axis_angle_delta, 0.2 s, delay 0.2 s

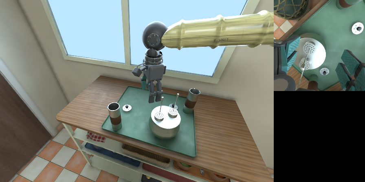R 543 17 274, 0 0 -100, 91 42 0, 84. Base. Camera 136 14 603, 77 12 -62, 16 -99 0

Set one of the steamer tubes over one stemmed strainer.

position: -0.9 9.9 -2.1; rotation: 0.76 -0.65 -0.06 0.3; gripper: 8.5
base: 0.0 0.0 0.0
